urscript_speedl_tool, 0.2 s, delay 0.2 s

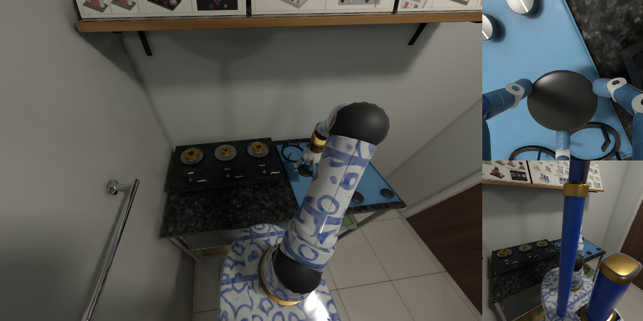R 326 649 494, 1 100 0, -62 0 79, 73, tips 0 -45 147, 39 22 146, -38 22 146. Base. Camera 761, 0 76 65, 100 0 0

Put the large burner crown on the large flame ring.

speedl(in_tool([0.000, 0.000, 0.000, 0.00, 0.00, 0.00]), a=5)
rq_move(150)
set_thumb([0.000, 0.000, 0.000])
set_index([0.000, 0.000, 0.000])
set_middle([0.000, 0.000, 0.000])
set_base([0.000, 0.170, 0.00])
